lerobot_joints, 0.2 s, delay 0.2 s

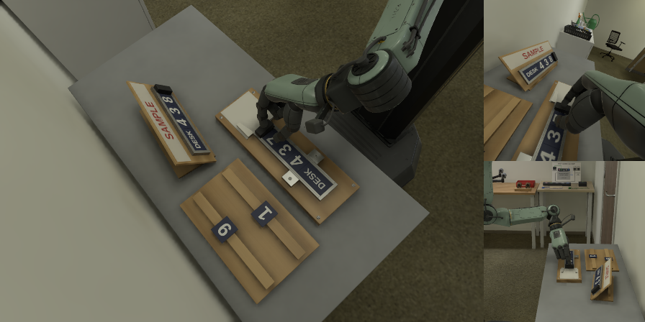R joints -25 -9 100 -42 -91 120, 466 10 861, 34 -1 -94, 2 -100 2, 14, tips 20 33 148, 20 79 150, 8 53 89, -13 49 79. Torso joints 792. Base. Camera 665 256 1457, -16 -35 -92, -80 59 -9
{"j1.pos": -25.1, "j2.pos": -8.7, "j3.pos": 99.8, "j4.pos": -42.3, "j5.pos": -90.7, "j6.pos": 119.8, "grip.pos": 12, "thumb_x.pos": 19.8, "thumb_y.pos": 33.2, "thumb_z.pos": 148.5, "index_x.pos": 20.5, "index_y.pos": 79.3, "index_z.pos": 150.3, "middle_x.pos": 8.3, "middle_y.pos": 52.7, "middle_z.pos": 89.3, "ring_x.pos": -13.5, "ring_y.pos": 48.8, "ring_z.pos": 79.4, "t1.pos": 792.2, "forward.pos": 0.0, "left.pos": 0.0, "turn_left.pos": 0.0}

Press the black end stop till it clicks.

{"j1.pos": -25.0, "j2.pos": -8.6, "j3.pos": 98.9, "j4.pos": -42.2, "j5.pos": -90.0, "j6.pos": 120.3, "grip.pos": 12, "thumb_x.pos": 19.7, "thumb_y.pos": 32.7, "thumb_z.pos": 148.5, "index_x.pos": 20.5, "index_y.pos": 78.7, "index_z.pos": 150.3, "middle_x.pos": 8.2, "middle_y.pos": 52.9, "middle_z.pos": 89.1, "ring_x.pos": -13.5, "ring_y.pos": 48.9, "ring_z.pos": 79.1, "t1.pos": 792.2, "forward.pos": -0.2, "left.pos": 0.0, "turn_left.pos": 0.0}
